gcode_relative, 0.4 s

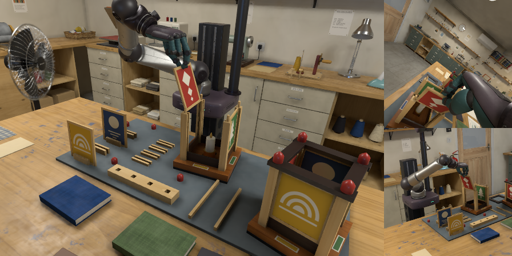R 524 197 324, -7 39 -92, -8 92 40, 0, tips 15 38 123, 24 50 126, 6 51 124, -10 43 56, -22 42 51. Base. Camera 1188 608 493, -79 -44 -44, -50 86 5

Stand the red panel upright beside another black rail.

G91 G1 X-2.7 Y34.9 Z0.1 A-14.5 B-1.6 C0.8 S0.0
